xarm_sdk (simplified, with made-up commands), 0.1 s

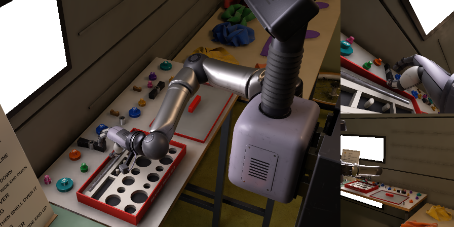R 496 16 64, 51 -6 -86, 82 -25 51, 30, tips 13 18 105, 20 61 105, 5 61 105, -9 34 55. Base. Camera -88 762 914, 36 -70 -61, -89 -46 0
arm.set_servo_cartesian([496.2, 15.9, 63.5, 149.2, -4.2, 75.9])
arm.set_gripper_position(317)
arm.move_thumb(12.6, 18.1, 104.7)
arm.move_index(19.8, 60.9, 105.0)
arm.move_middle(5.5, 60.7, 105.3)
arm.move_ring(-8.7, 33.7, 55.4)
base.move(0.0, 0.0, 0.0)

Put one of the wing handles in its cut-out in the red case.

arm.set_servo_cartesian([512.3, 8.7, 64.7, 154.6, -5.8, 64.9])
arm.set_gripper_position(322)
arm.move_thumb(12.8, 17.7, 103.9)
arm.move_middle(5.8, 61.0, 105.2)
arm.move_ring(-8.7, 33.7, 55.5)
base.move(-0.1, -0.1, 0.0)
